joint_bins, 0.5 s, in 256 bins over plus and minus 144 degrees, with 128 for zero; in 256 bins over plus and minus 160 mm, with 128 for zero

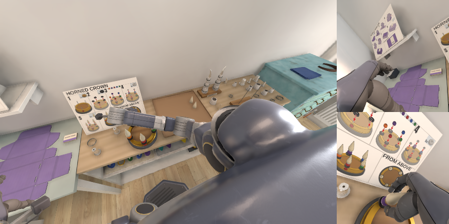R joints 13 43 -61 82 1 -97 78, 549 -90 111, 0 0 -100, 83 -56 0, 32, tips 15 23 124, 24 70 126, 6 70 126, -10 42 63, -22 40 57. L joints -81 29 127 141 22 -66 -44, 400 330 263, 54 17 -83, -79 -24 -56, 96, tips 15 12 123, 21 -106 124, 4 -106 125, -13 -107 122, -28 -104 102. Torso joints 622. Base. Head -37 52. Camera 94 -45 697, 50 -37 -78, -60 -80 0

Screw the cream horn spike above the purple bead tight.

147 128 119 134 151 152 83 85 128 128 128 128 128 128 128 128 128 128 128 129 129 128 130 128 128 128 128 128 128 128 255 128 128 128 128 128 128 128 128 128 128 128 128 128 128 128 128 128 128 128 128 128
